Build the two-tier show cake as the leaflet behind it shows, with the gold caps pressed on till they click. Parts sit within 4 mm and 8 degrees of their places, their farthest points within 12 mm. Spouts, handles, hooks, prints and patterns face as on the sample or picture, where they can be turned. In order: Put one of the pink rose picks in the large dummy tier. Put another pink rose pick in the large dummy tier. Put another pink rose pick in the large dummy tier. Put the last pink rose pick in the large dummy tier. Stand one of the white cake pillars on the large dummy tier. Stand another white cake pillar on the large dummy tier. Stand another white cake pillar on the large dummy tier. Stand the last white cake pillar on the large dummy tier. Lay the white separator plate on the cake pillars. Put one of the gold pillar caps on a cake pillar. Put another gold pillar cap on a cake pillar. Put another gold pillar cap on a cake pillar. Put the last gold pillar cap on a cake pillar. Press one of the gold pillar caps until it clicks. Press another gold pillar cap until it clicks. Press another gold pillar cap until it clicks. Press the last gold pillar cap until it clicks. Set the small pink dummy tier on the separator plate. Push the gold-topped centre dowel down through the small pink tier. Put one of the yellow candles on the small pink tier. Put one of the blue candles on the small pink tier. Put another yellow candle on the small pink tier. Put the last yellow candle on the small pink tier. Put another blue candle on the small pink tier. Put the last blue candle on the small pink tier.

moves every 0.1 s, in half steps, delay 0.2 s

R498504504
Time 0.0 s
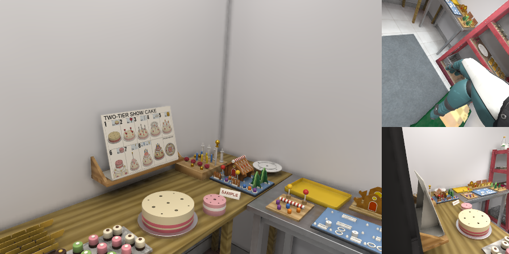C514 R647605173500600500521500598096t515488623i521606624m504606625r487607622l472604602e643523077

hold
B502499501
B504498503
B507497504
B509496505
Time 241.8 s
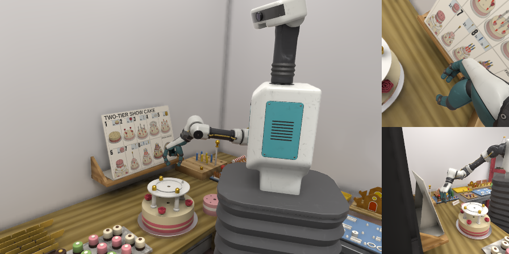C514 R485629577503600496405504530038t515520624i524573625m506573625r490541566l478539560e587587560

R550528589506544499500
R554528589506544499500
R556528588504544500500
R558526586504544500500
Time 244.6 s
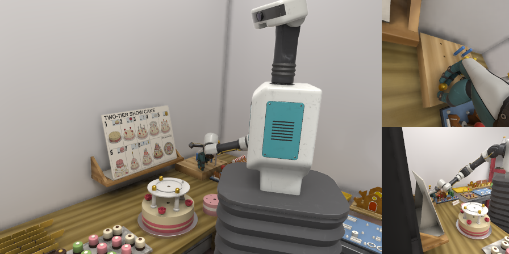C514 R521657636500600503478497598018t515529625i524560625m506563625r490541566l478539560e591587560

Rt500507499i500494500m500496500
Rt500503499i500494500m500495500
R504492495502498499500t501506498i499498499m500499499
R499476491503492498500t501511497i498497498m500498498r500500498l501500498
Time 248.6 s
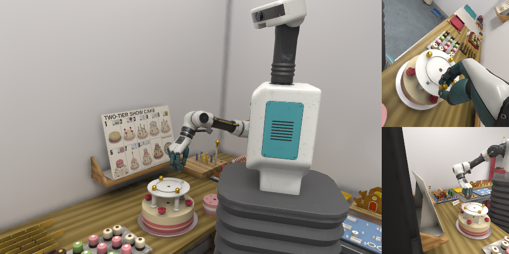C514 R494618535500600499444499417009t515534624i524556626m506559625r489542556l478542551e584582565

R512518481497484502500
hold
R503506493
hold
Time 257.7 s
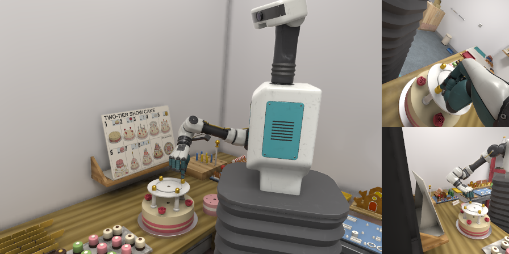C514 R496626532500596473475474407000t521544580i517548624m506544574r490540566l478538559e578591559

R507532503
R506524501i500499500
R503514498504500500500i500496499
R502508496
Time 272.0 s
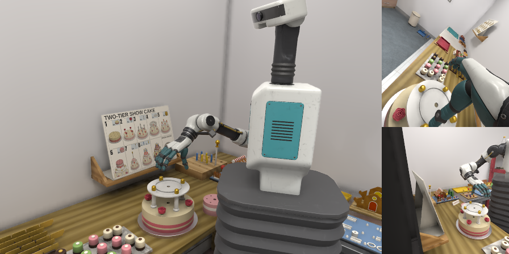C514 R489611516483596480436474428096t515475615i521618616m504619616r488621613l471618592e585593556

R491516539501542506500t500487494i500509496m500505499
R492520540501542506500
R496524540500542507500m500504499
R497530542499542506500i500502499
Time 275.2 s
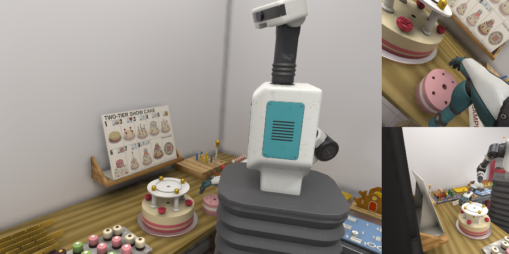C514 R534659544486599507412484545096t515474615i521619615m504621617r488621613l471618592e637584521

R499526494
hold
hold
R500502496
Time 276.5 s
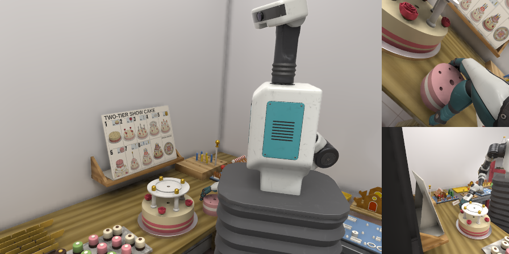C514 R534665544486599507412484545096t515479618i521614620m504612622r488612619l471611598e635589516

Rt500503502i500502499m500495502r500496502l501493505
Rt500503502m500495501r500494501
Rt500500499m500495500r500494500l500495503
Rt500499499m500495500r500495500
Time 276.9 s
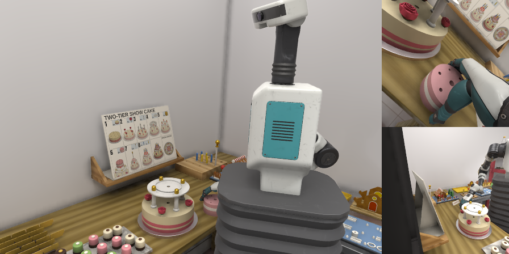C514 R534665544486599507412484545096t515481620i521614620m504606625r488607621l472605602e635589516

Rt500506502i500496502m500499501r499500500
Rt500517505i500491503m500496501r500501500
Rt500528506i500486505m500493501l500501500
Rt500527504i500485504m500490500
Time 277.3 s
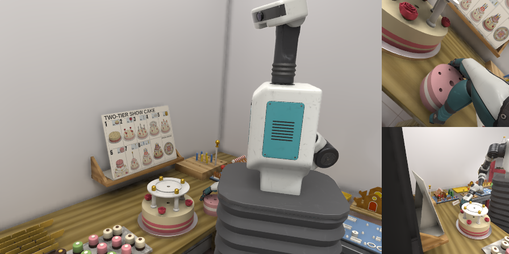C514 R534665544486599507412484545096t515485621i521612620m504604626r487603621l472602604e635589516

Rt500522503i499485504m500488500
Rm500487501
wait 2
R499488494501500497500
R499474494502500496500
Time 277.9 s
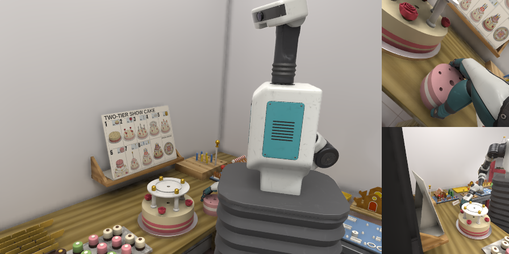C514 R534665544485599507412484545096t515491623i521609621m503603625r488603621l472601604e635589516

R491462494507496493500
R485456495512492488500
R471448499515486482500t499519502m501486500
R459442502519482477500
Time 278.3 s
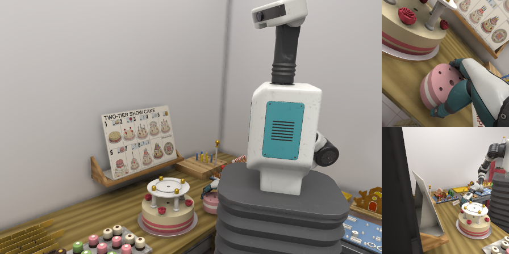C514 R533660545489599509411486544096t516492623i521610621m503604626r488603621l472601604e635588517

R448438506519478474500
R440434509517474473500t498519502i499484505m501485501
R433430513515472474500r500496501
R430428515512470474500
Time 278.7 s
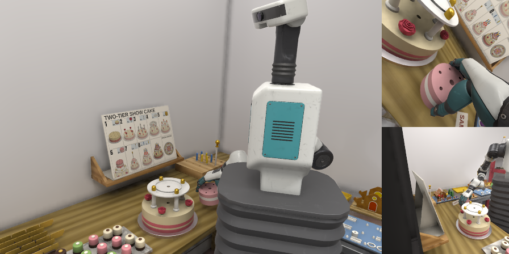C514 R526649547502598520405495532096t516493624i521611620m504605625r488604621l472601604e627596521

R426426513509468476500t497518502i499482506m501484501
R425424508502464477500
R424424502497464480500
R425426497494464483500t496517502i499480506
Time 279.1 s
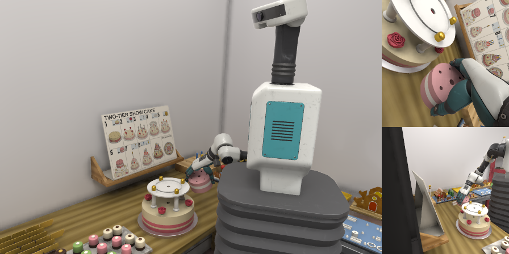C514 R516637551512596527401508515096t516492624i521612620m504605625r488603622l472601604e613601531

R425428485490464487500
R429430476488464491500
R434436465484464493500
R441442457483464496500
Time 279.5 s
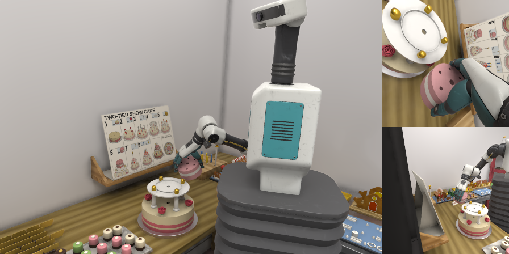C514 R501621552516595526403520488096t515492623i521612621m504605625r488602622l472601604e587600549

R449450447481464500500
R453458439480464503500
R463472436480464503500t497516502m501484501
R470482432480464505500
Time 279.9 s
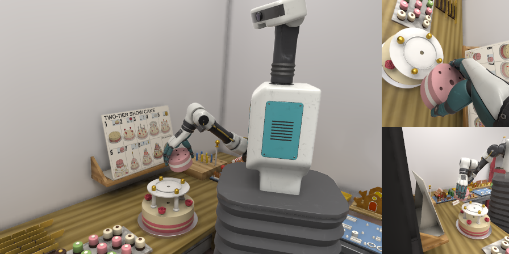C514 R492611546514597520408520466096t515492623i522612621m504605625r488602622l472601604e573602549

R477494432478466506500
R482502433479466508500
R486514438479466511500
R490524442480466513500
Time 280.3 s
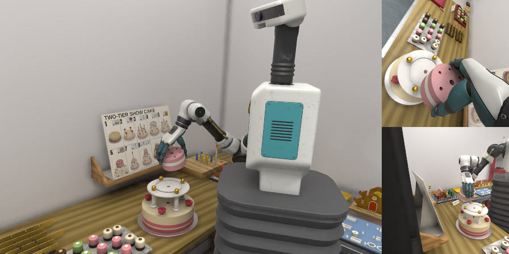C514 R486607533507599508420511442096t515491623i522612621m504605626r488602622l472601604e564604545

R495538454481468514500
R497544464482468516500
R498548478483470515500t499516502i498480505r501496501
R499546487485472514500
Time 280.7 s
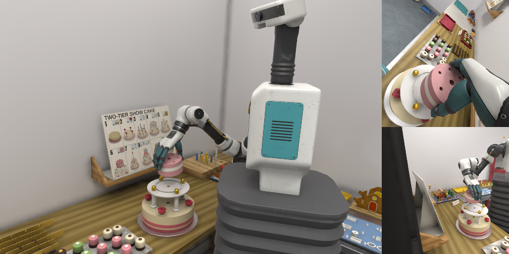C514 R484612524499600496434496425096t515491623i522612621m504605626r488602622l472601604e568605544

R500546493490482511500
R500540493
R502528492
hold
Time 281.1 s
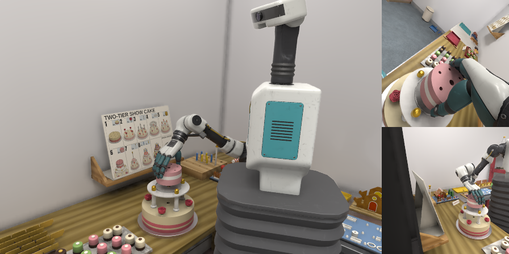C514 R484621522492599486447484417096t516491623i521610621m504604626r488602622l472601604e573605544

hold
hold
R501506497
R499512498
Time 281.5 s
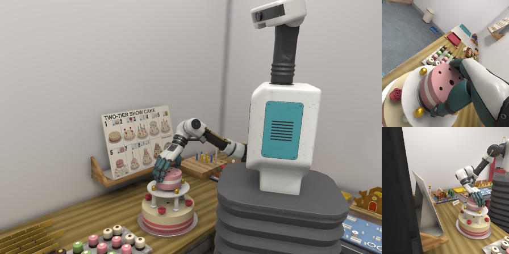C514 R484623522492599486447484417096t516491623i521610621m504604626r488602622l472601604e573606543

R501516497
R500514496
R500510493
hold
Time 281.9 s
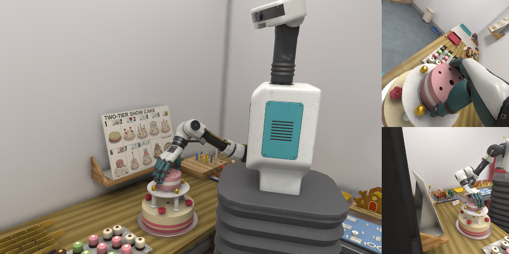C514 R484625522492599486447484417096t516491623i521610621m504604626r488602622l472601604e574606542

R501502494
hold
hold
R501504494t499509502i499491503m501492501r500498500l500501500
Rt501500500i500500501m500499500r500500501
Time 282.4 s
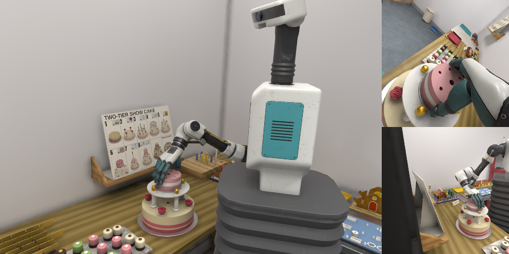C514 R483626522491599486447484417096t516491623i521610621m504604626r488602622l472601604e574607542

R501502494t500498500i500502499m500502499r500502500l500502499
Rt500497500i500503498m500504498r500504500l500503498
Rt499492497i500508493m500510494r500513494l501508495
Rt499485491i499515487m500515490r500518490l500512491
R499502494498498501500t500484489i499515487m500513491
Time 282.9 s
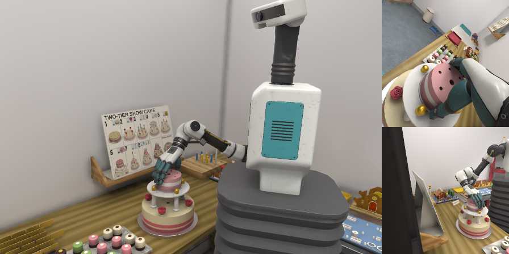C514 R484626522492599486447484417096t516486622i522615619m504607625r487604622l472603603e574606542

Rt498487490i500505497m500505497r500506496
Rt496499498i500495505l499505496
R501502494t500504502i500490509m500498502
Rt501505504i500492507
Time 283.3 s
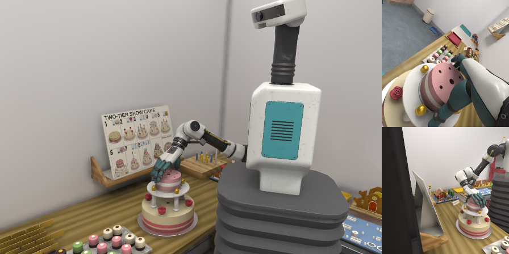C514 R483626522491599485447483417096t515469611i521629608m504621616r487621613l472613596e574606542

Rt502503502
Ri500498501
hold
hold
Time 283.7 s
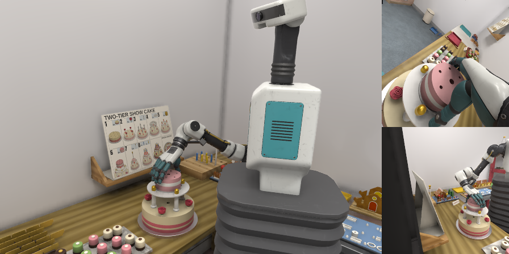C514 R483626522491599485448483417096t515474615i521619616m504620617r487620613l472616593e574606542

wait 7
R501488494
R501472494
R501454494
R500446493
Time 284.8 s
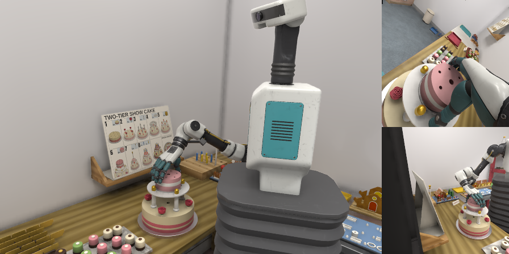C514 R483623522491599485448483417096t515474615i521619616m504620617r487620613l472617593e574605544

R499448494
R499456494
R500476496
hold
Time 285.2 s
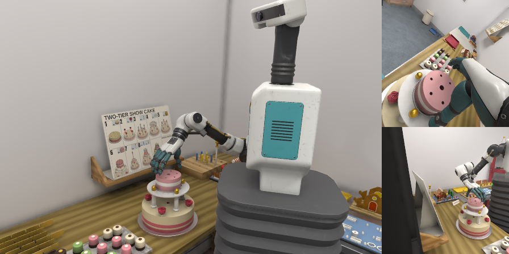C514 R483614522491599486447483417096t515474615i521619616m504620617r487620613l472617593e572601550

hold
R500502493
hold
Rt500501501i500499501
Rt500503502i501496503m501498501r500491503l500498501
Rt501507505i502492506m501494504r500457503l501478512
Rt503510507i502489507m502489507r501427479l505443508
Rt502510506i502490506m502489507r502433454l507427480
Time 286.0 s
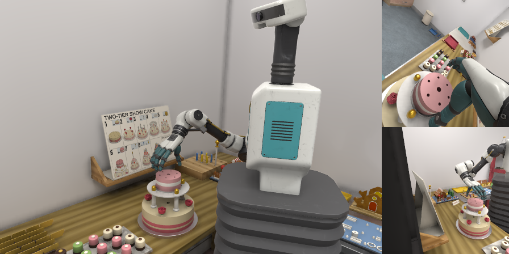C514 R483612522491599485447483417096t515476616i521617618m504619618r487615615l472615594e571600550

Rl506446456
Rt498504501r500492473l502477460
Rr501499493
Rr501500498l500501494
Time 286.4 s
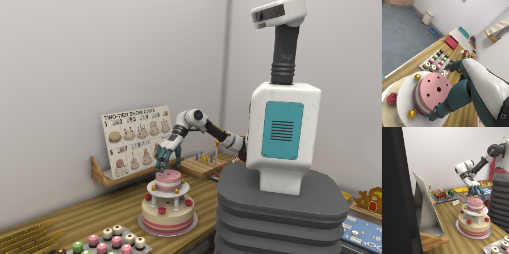C514 R483612522491599485447483417096t517486623i524605625m506607625r489541574l478538571e571600550

R500496500502504499500t499516502i500488501m500488500r501499496l501501497
R498486513503510493500t500518502
R497482533507518489500t500516501i500489500m500489500
R493486549508526483500t500511500i500492499m500488500
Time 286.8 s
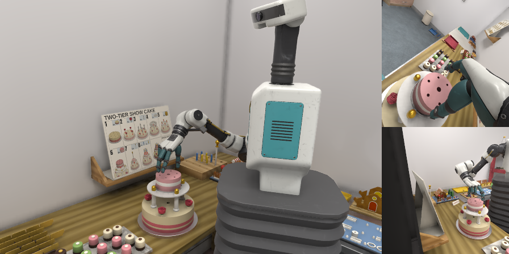C514 R483612522491599485447483417096t515490623i524602626m506604626r490541569l478539560e571600551

R493496561509532480500t500512500i500491500m500488500
R494502567511534479500t500507500i500489500m500488500
R495504569511536479500t500505500i500496500m500494500
R497504568511536479500t500503500i500496500m500495500
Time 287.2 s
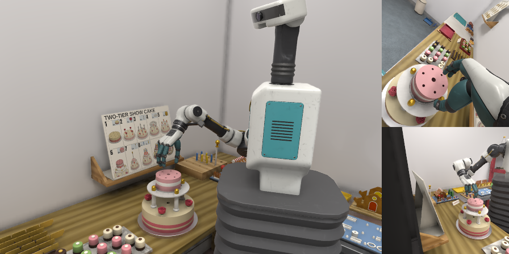C514 R483609531499600491434492426063t515510625i524587626m506588626r490540566l479539559e571595556

R499506567509538480500t500504499i500498499m500497499
R501508567510538482500t501521496i499488498m500489497r500501498l500500498
R504506568508538483500t500508499i500495499m500495499r500500499l500500499
R507506569508538483500t500496501i500500501m500500501r500500501l500500501
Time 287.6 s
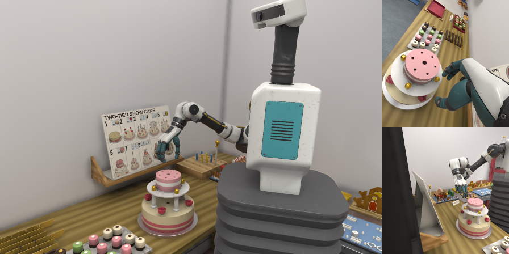C514 R482610545511599496418506443049t515516624i524580626m506580625r490540566l479539559e570591559

R510506569508538483500r500500501
R510506566509538485500
R511504568510540487500
R513502567510540487500
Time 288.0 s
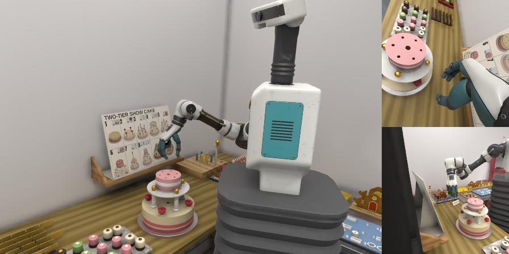C514 R483611561522597497407520469044t515518625i523577626m506577625r490540566l479539560e570587562

R516502568509540488500
R519500566509540488500
R521500565509540488500
R523500564509540488500
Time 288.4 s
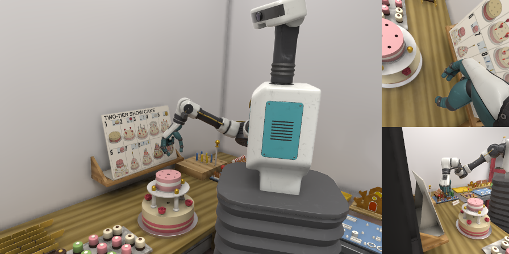C514 R485612572529596496404528492046t515516625i523578626m506577625r490540566l479539560e570585564

R523500564510540489500
R525498564510540489500
R528496565508542490500
R532496563509542492500
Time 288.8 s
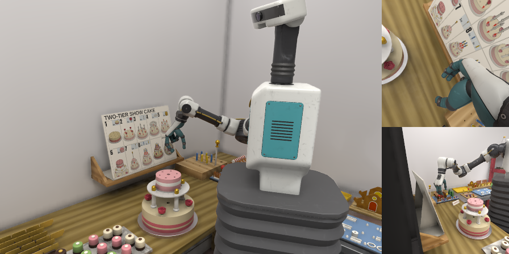C514 R489612587535593492409536522046t515516625i523578626m506577625r490540566l479539560e570582565

R533496562509542492500
R534496559511540491500
R536494558512540493500
R537494557512540493500
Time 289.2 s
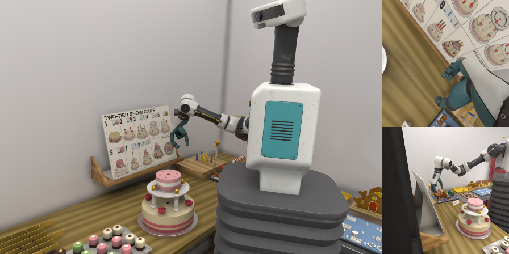C514 R494611599537592487421539548046t515516625i523578626m506577625r490540566l479539560e570579567

R541492555510542494500
R541492555511542495500
R542492554511542495500
R544492553511540495500
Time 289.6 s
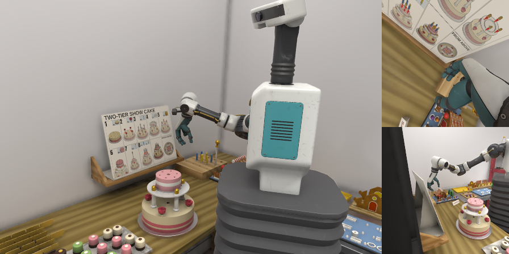C514 R500610611538591483439539569046t515516625i523578626m506577625r490540566l479539560e570577568

R548492551511542495500
R549492550514542496500
R550492547515542498500
R550492547515542498500
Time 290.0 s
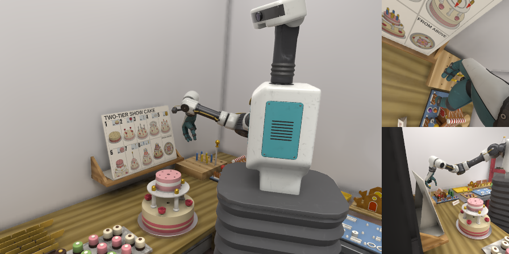C514 R507609622535591479461535585046t515516625i523578626m506577625r490540566l479539560e570575569

R552492546515542498500
R552492543513540499500
R555494539515540498500
R556494538515540498500
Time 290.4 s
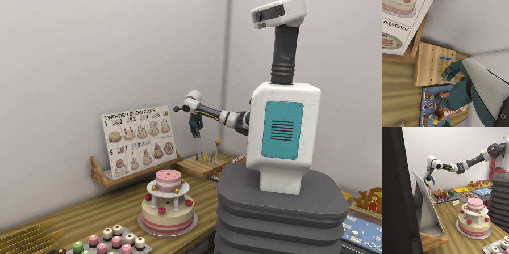C514 R514608631532592478483528595046t515516625i523578626m506577625r490540566l479539560e569574570

R559496534515542498500
R559496534516542499500
R560496533518540498500
R562498532518540498500
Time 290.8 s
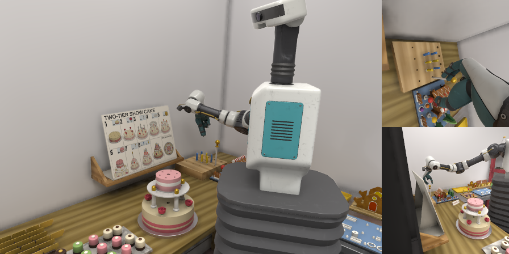C514 R523607640527594479513518597046t515516625i523578626m506577625r490540566l479539560e569573570

R563502530518540498500
R562506525519540500500
R563514522521540499500
R565520521521538499500
